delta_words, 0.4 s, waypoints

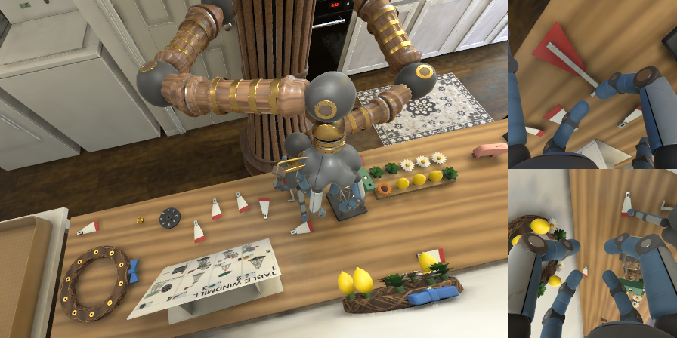R 136 570 203, 12 94 -30, 55 19 82, 56, tips 0 -38 179, 37 0 179, 0 37 178, -37 0 179. L 84 889 374, 2 100 -7, 98 0 21, 21, tips 0 20 163, 141 0 162, 0 -20 163, -141 0 162. Base. Camera 1754, -8 88 46, 100 9 0

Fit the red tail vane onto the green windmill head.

R right 0 open 1t500499499i501500499m500500500r499501499 L down 7 near 1 tipaway 0 close 1t500500500i506500495m500500500r498500498 B500500500
